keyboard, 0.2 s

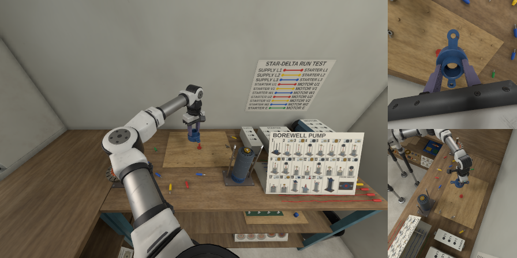R 0 439 568, -1 100 1, -77 0 -64, 42. Base. Camera 623, 0 59 80, 100 0 0

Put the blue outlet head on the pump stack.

> d27 r30 s24 q11 x14
